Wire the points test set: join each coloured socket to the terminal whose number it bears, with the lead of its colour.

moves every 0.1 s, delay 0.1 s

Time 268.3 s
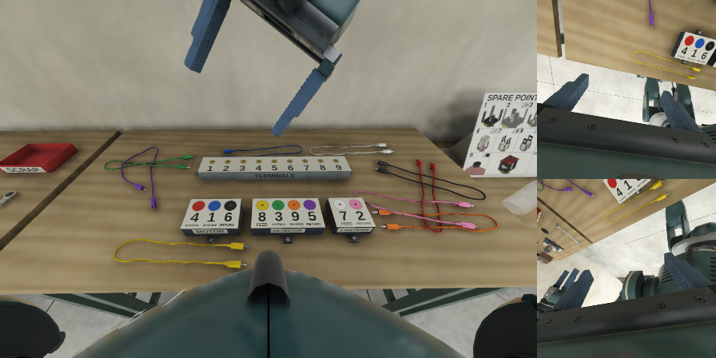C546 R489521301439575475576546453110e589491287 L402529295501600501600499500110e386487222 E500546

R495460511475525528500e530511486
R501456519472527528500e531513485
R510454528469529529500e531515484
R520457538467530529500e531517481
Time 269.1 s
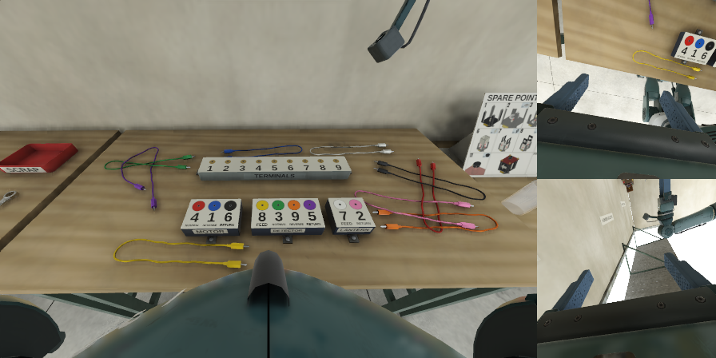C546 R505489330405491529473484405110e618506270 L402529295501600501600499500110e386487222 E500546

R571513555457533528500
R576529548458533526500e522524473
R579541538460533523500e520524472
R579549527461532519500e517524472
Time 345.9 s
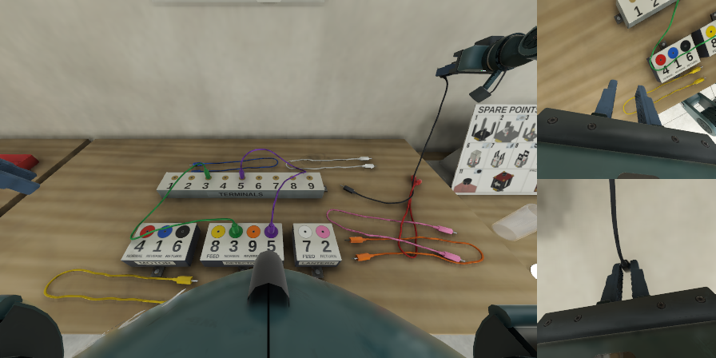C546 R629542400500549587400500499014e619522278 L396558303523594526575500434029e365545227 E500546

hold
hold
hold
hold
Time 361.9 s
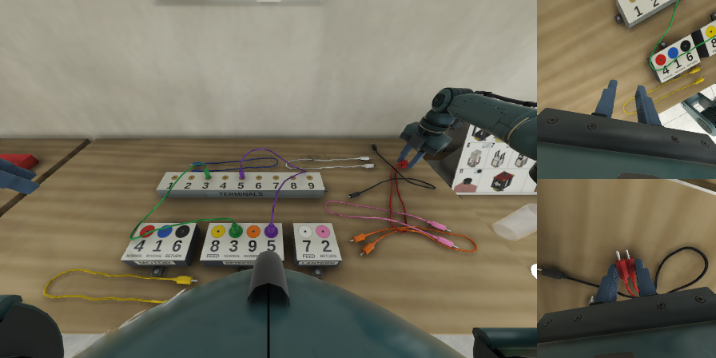C546 R616605369500600499546500411026e602539297 L396558303523594526575500434029e365545227 E500546

R496500505
hold
R500500500
hold
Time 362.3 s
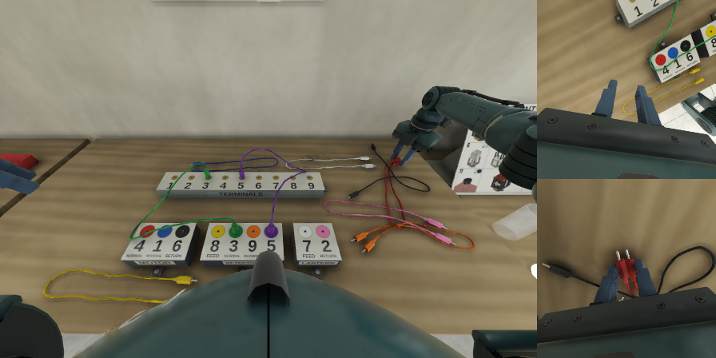C546 R614605371500600499546500411026e601540298 L396558303523594526575500434029e365545227 E500546

R500500500
hold
hold
hold
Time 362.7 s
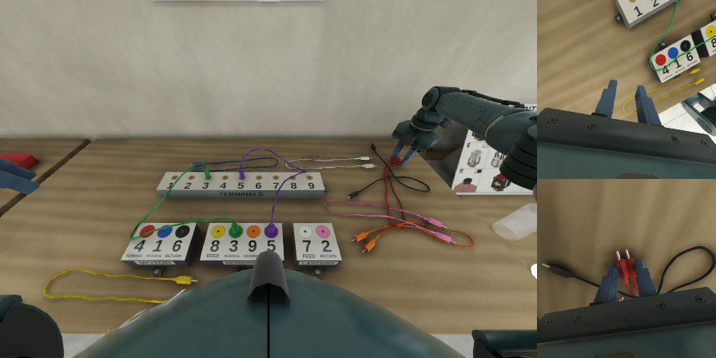C546 R614605371500600500546500411026e601540298 L396558303523594526575500434029e365545227 E500546

hold
hold
hold
hold
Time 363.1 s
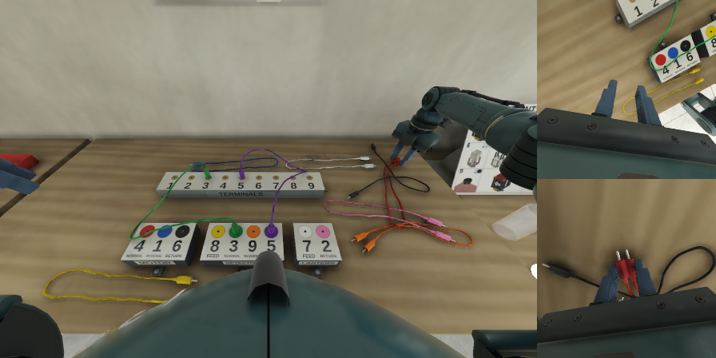C546 R614605371500600499546500411026e601540298 L396558303523594526575500434029e365545227 E500546

R500505500
R500510500500500500516
R500509500
hold
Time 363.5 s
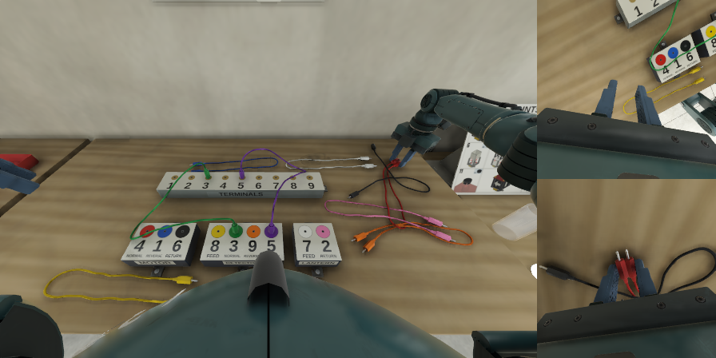C546 R614608371500600499546500411035e600541298 L396558303523594526575500434029e365545227 E500546

hold
hold
hold
hold
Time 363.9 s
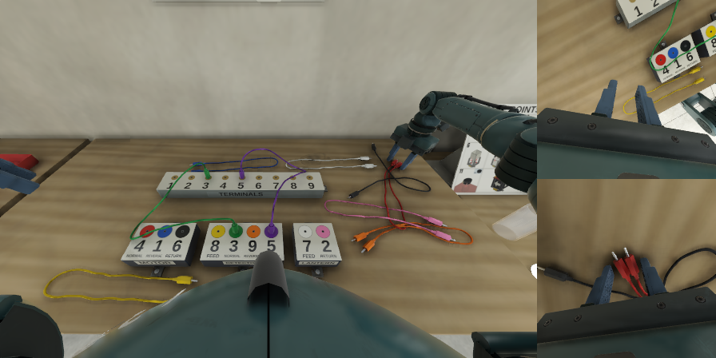C546 R614608371500600500546500411042e600541298 L396558303523594526575500434029e365545227 E500546

hold
hold
hold
R500488500500500500487
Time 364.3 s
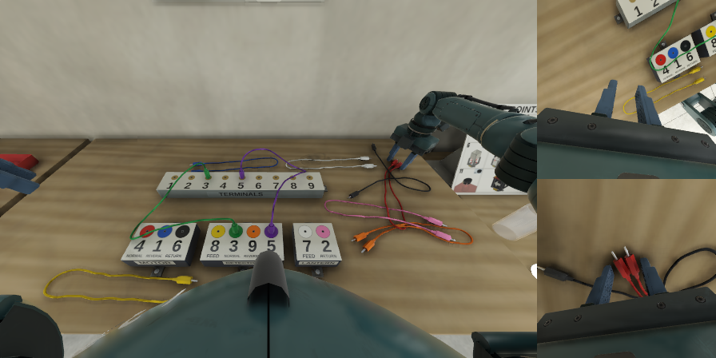C546 R614608371500600499546500411042e600541298 L396558303523594526575500434029e365545227 E500546

R500478500500499500500
R500476500502493500500e507484495
R500482500503487499500
R500487500503483499500
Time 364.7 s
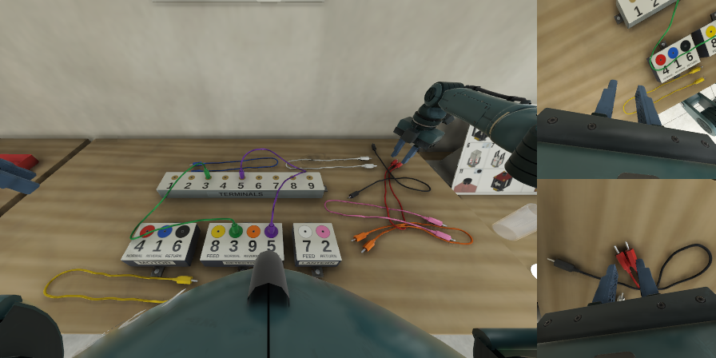C546 R614600371500600501552501415029e603536296 L396558303523594526575500434029e365545227 E500546

R499489500503481499500
R499490500504481498500
R500490500504481498500
R500491500503481498500
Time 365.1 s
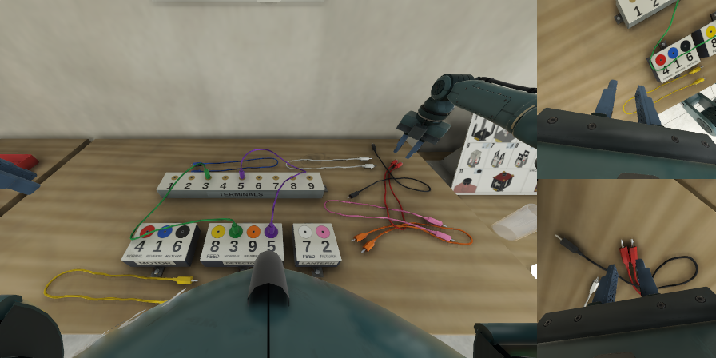C546 R614596371501600506573504432029e608533293 L396558303523594526575500434029e365545227 E500546

R500491500503481498500
R499490500504481498500
R500490500504481497500
R500491501503481497500e504493495
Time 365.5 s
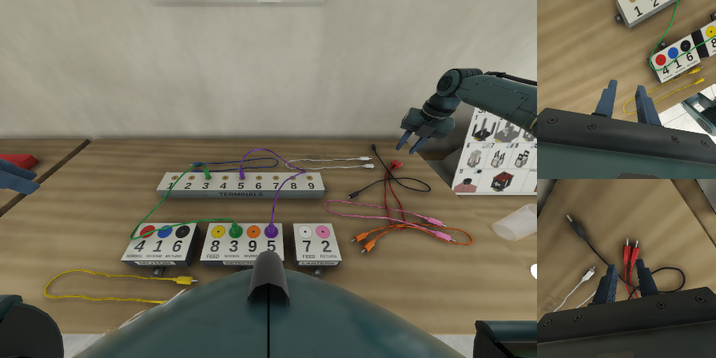C546 R614592371501599512589504455029e611532289 L396558303523594526575500434029e365545227 E500546

R500491501503481497500
R500490501503481497500
R499490500504482496500
R499491500504482496500
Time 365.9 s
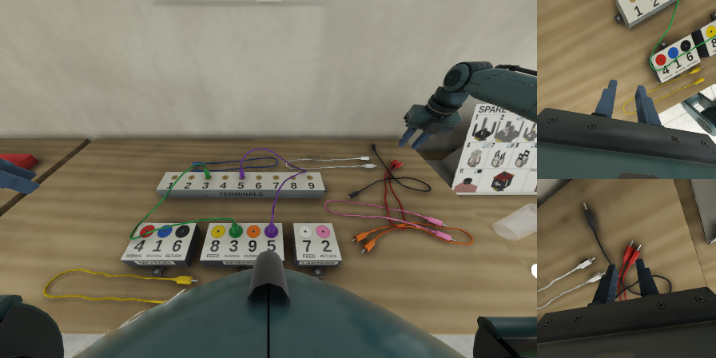C546 R614587372502599516598501482029e613529287 L396558303523594526575500434029e365545227 E500546

R499491500503481496500
R500491501503481495500
R500490501503482495500
R499490501503482495500
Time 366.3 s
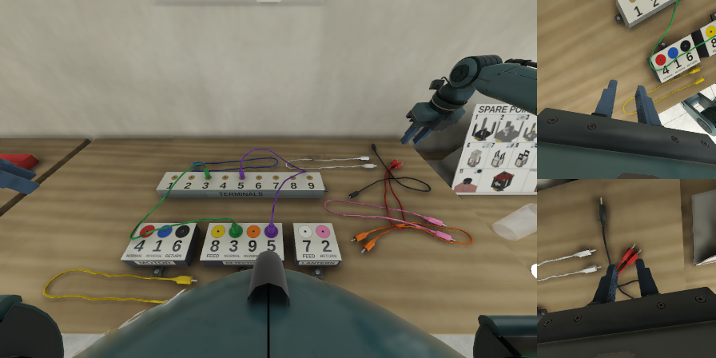C546 R613584372503598522599495509029e615529284 L396558303523594526575500434029e365545227 E500546

R499491502503482495500
R499491502503482494500e503495495
R499491501503482494500e503494495
R498491501503481494500
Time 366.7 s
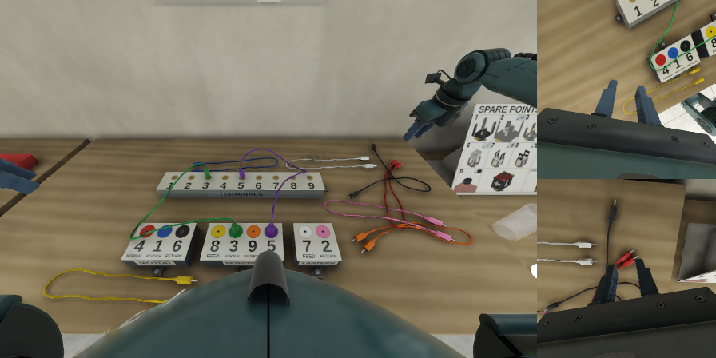C546 R613580373504596527593487535029e617527282 L396558303523594526575500434029e365545227 E500546

R498491502503482494500
R498490502503482494500
R499490502503482493500
R499491502503482493500
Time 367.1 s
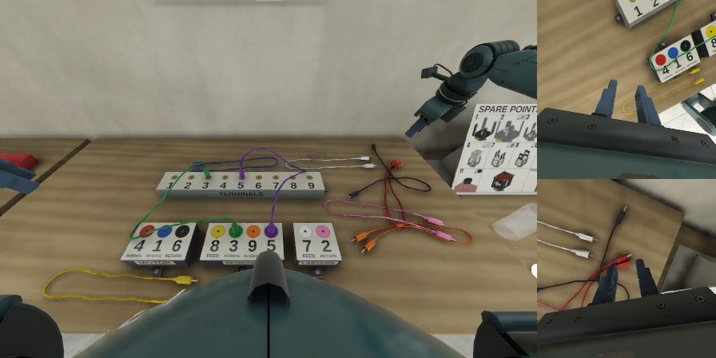C546 R612575373504595532579477557029e618526281 L396558303523594526575500434029e365545227 E500546

R498491502503482493500
R498491503503482493500
R497491503503483492500
R497492503503483492500
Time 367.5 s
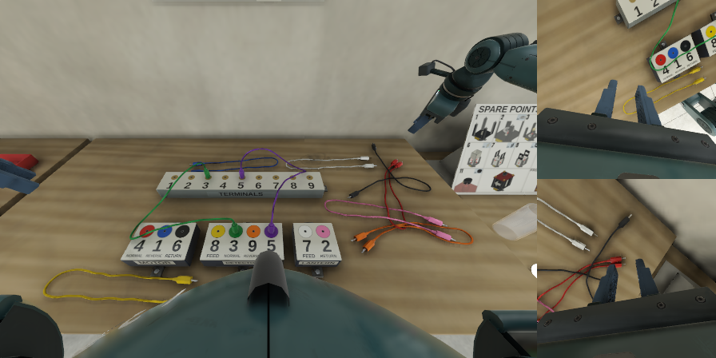C546 R611572375504593537558467575029e619526279 L396558303523594526575500434029e365545227 E500546

R496492504503483492500e501496497
R496493505503483492500e500495499
R495494505503483491500
R494498506503483491500
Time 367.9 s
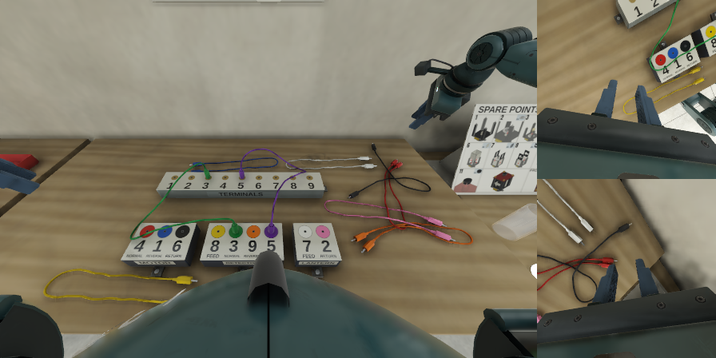C546 R610569376505590542534459585029e619525279 L396558303523594526575500434029e365545227 E500546

R493501506502483491500
R494504506502483491500
R495506505503483490500
R496507504503484490500
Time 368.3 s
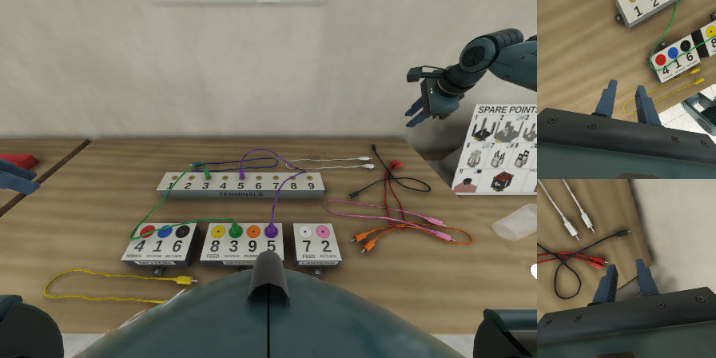C546 R607569379506588547505453588029e619526279 L396558303523594526575500434029e365545227 E500546

R497508503503484490500
R497509503502484490500
R498509503502484490500
R498509503503484490500
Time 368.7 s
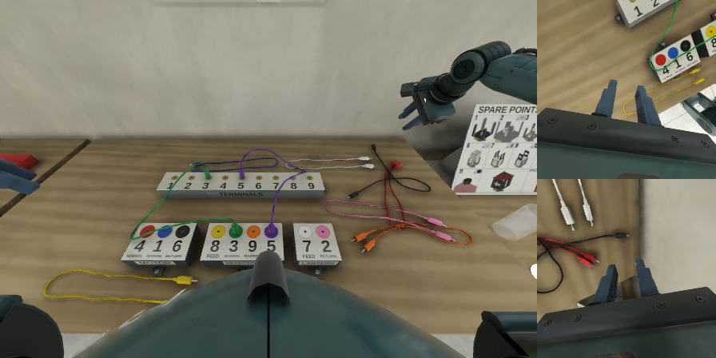C546 R606573380507586551478451584029e620528278 L396558303523594526575500434029e365545227 E500546

R498509502503484489500e503501495
R498509501502484489500
R498508502502484489500
R499509502502485488500
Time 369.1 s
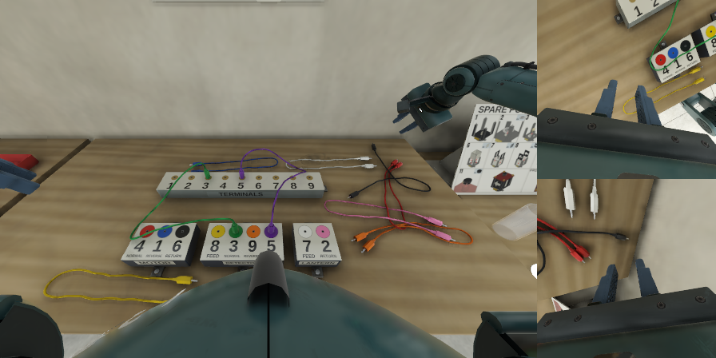C546 R605576381507583556451454574029e621529277 L396558303523594526575500434029e365545227 E500546

R499510501503485488500
R498510501503485488500
R499509501502485488500
R499509501502485488500
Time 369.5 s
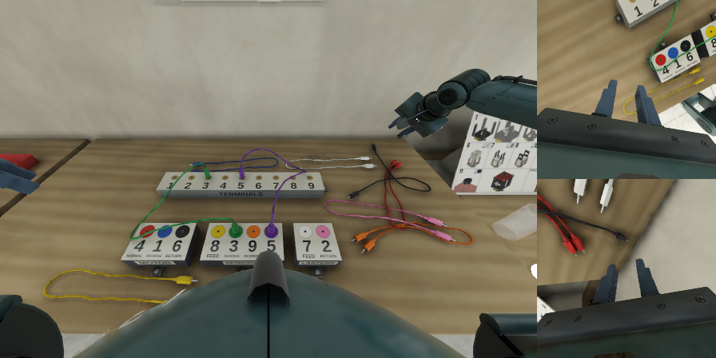C546 R604580382508579561429462559029e622530276 L396558303523594526575500434029e365545227 E500546

R499510501502485488500
R499510501502486487500
R499509501502486487500
R499509500502486487500
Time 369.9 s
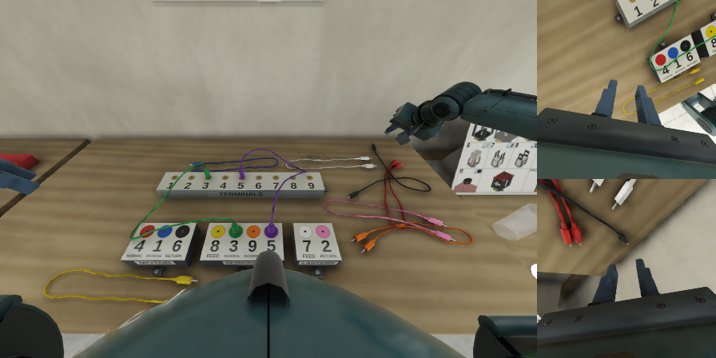C546 R604584382509576565412475541029e622532275 L396558303523594526575500434029e365545227 E500546

R500509500502486487500e501499498
R499510500502486487500
R499510501502487487500
R500513501502490490500
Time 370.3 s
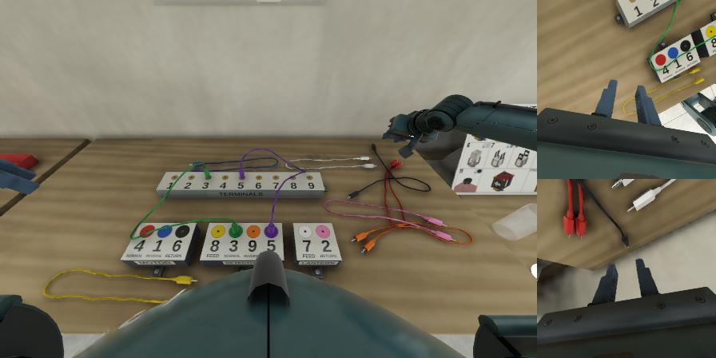C546 R603588382509572568402492520029e623532275 L396558303523594526575500434029e365545227 E500546

R500514500501494494500
R500510500500497497500
hold
R500500500
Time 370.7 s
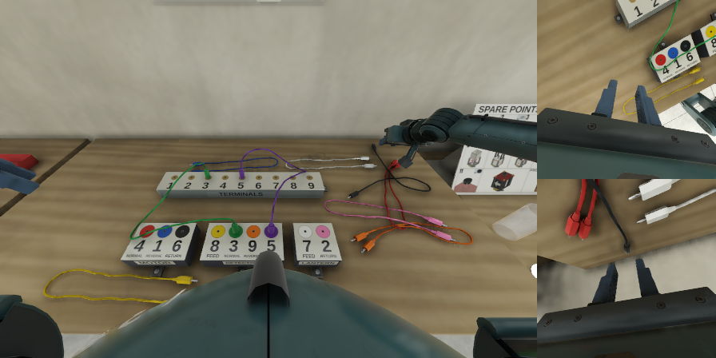C546 R603593382509571570401500512029e623533275 L396558303523594526575500434029e365545227 E500546

hold
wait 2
R501509514500503500500
R503519529501506500500
R503525536500508501500
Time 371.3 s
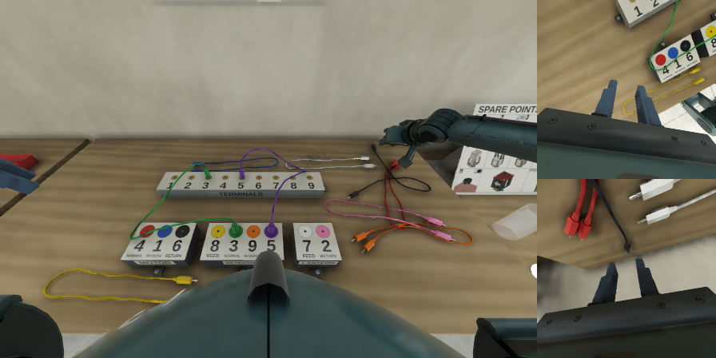C546 R604595386511571570401500515029e619535281 L396558303523594526575500434029e365545227 E500546

R504524533500508501500
R502520522
R501517510
R501513503
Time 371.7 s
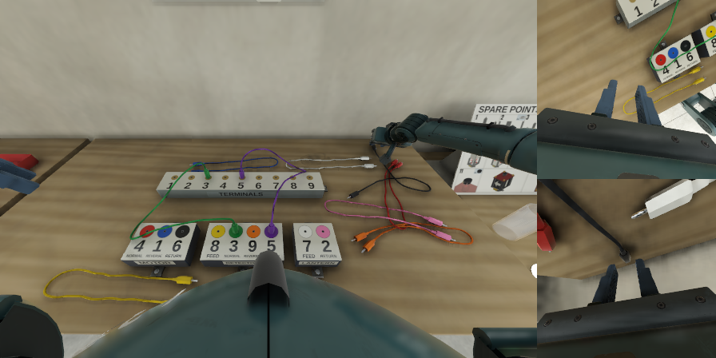C546 R605605397516571569403499523029e611540290 L396558302523594526575500434029e365545227 E500546

R501510500
R500505500
hold
hold
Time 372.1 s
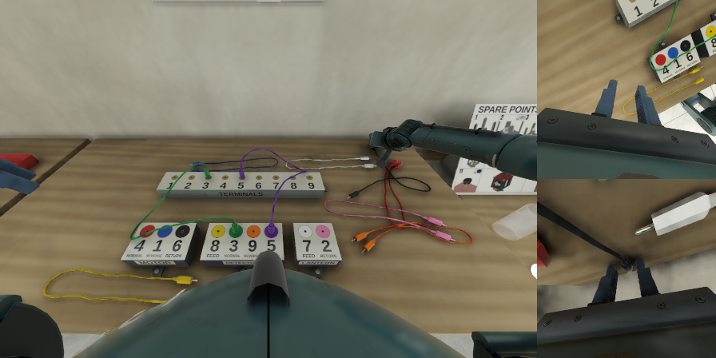C546 R605608398516570569403499523029e610541291 L396558303523594526575500434029e365545227 E500546

hold
R499501501500500500471
hold
hold
hold
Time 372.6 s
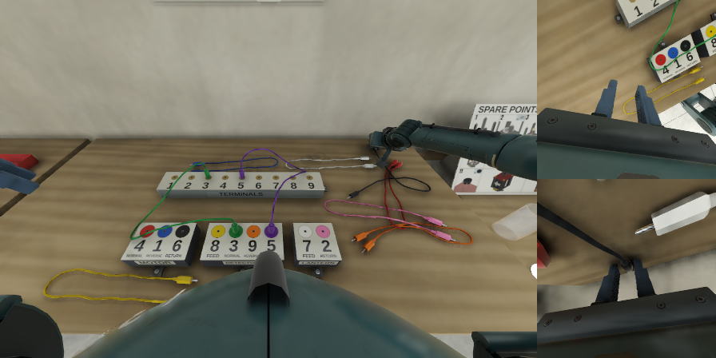C546 R605608398516570569403500523015e610541291 L396558303523594526575500434029e365545227 E500546

hold
hold
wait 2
R498490496
R495479491499500501500
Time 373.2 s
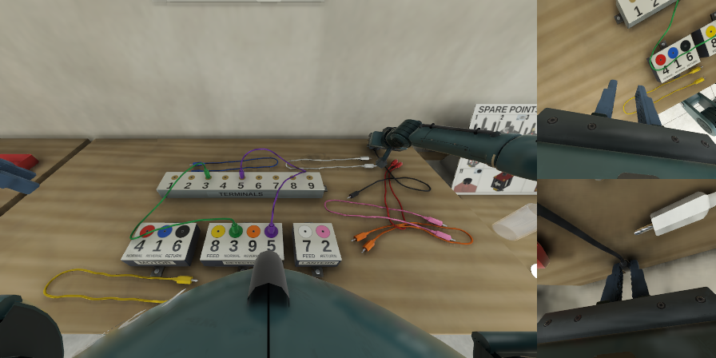C546 R605608398516570569403500523014e611541290 L396558303523594526575500434029e365545227 E500546

R490465486496501505500e510477489
R483459481491501509500e509474489
R475458479488502512500
R469462478486502513500
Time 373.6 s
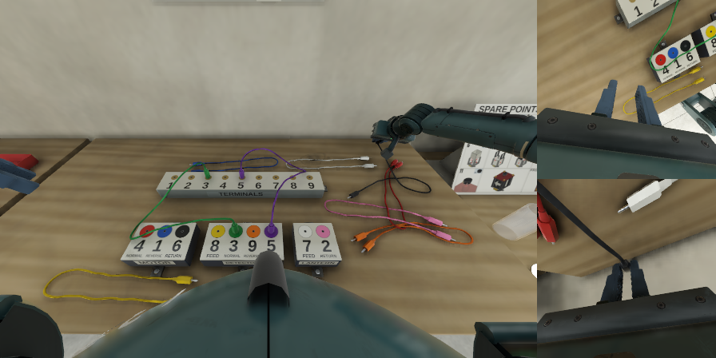C546 R601595392512575565403495524014e614534287 L396558303523594526575500434029e365545227 E500546

R464467478485502513500
R461470477485502513500
R457474477485503513500
R455478478485503512500e488486509
